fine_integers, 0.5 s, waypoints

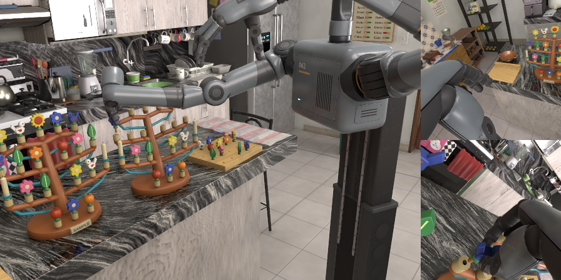R 680 -481 316, -14 -13 -98, 5 -99 12, 4, tips 16 31 124, 25 59 125, 6 45 67, -13 41 59. L 531 278 640, -3 -34 -94, -96 26 -7, 96, tips 17 13 122, 29 -106 123, 6 -107 125, -18 -107 121. Base. Camera 836 969 743, -33 -88 -35, -93 36 -3
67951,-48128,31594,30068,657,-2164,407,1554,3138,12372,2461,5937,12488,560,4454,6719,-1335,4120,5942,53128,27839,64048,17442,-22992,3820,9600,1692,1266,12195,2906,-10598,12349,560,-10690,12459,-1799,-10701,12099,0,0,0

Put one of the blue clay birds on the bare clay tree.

68095,-47923,30534,30073,658,-2169,0,1754,3738,12172,2470,5432,12389,560,4455,6709,-1322,4123,5933,53091,27789,64073,17443,-22995,3817,9600,1692,1267,12195,2906,-10597,12349,560,-10690,12459,-1799,-10701,12099,1,-1,-2
